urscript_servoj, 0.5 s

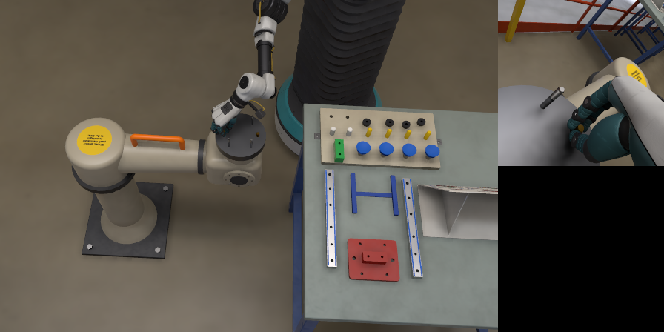R joints 7 48 60 9 -62 77, 341 -725 875, 0 -5 -100, 9 -99 5, 1, tips 15 38 123, 24 51 125, 6 57 126, -10 43 56, -22 42 51. Torso joints 440. Base. Camera 1302 -1081 2524, -43 21 -88, 40 92 2
servoj([0.1203, 0.8394, 1.0463, 0.1546, -1.0879, 1.3496])
rq_move(253)
set_thumb([0.015, 0.038, 0.123])
set_index([0.024, 0.051, 0.125])
set_middle([0.006, 0.057, 0.126])
set_ring([-0.010, 0.043, 0.056])
set_little([-0.022, 0.042, 0.051])
set_torso([0.440])
set_base([0.000, 0.000, 0.0000])

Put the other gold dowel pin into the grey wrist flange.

servoj([0.1197, 0.8397, 1.0471, 0.1554, -1.0888, 1.3496])
rq_move(200)
set_thumb([0.015, 0.028, 0.124])
set_index([0.024, 0.065, 0.125])
set_middle([0.006, 0.066, 0.125])
set_ring([-0.010, 0.041, 0.058])
set_little([-0.021, 0.040, 0.053])
set_base([0.000, 0.000, -0.0001])
